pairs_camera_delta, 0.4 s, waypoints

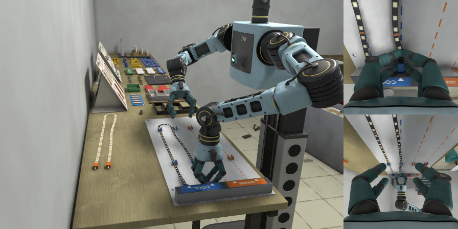R 43 -4 1255, 12 93 -34, 98 -6 19, 58, tips 19 -37 131, 19 37 131, -19 37 131, -19 -37 131. L 113 208 969, -1 94 34, 98 -6 19, 0, tips 18 8 128, 19 -5 127, -19 -12 130, -19 13 130. Base. Camera 542, 1 -94 -33

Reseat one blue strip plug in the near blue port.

R: position x=+0 y=+0 z=-1 grip=-1 thumb thumb_x=+0 thumb_y=+1 thumb_z=+0 index index_x=+0 index_y=+0 index_z=+0 middle middle_x=+0 middle_y=+0 middle_z=+0 ring ring_x=+0 ring_y=+0 ring_z=+0 | L: position x=-3 y=-6 z=+14 rotation rx=+0.0 ry=+0.0 rz=+0.1 thumb thumb_x=+0 thumb_y=-22 thumb_z=-14 index index_x=+0 index_y=+31 index_z=-25 middle middle_x=+0 middle_y=+39 middle_z=-29 ring ring_x=+0 ring_y=-41 ring_z=-31 | base forward=+0 left=+0 turn_left=+0.0
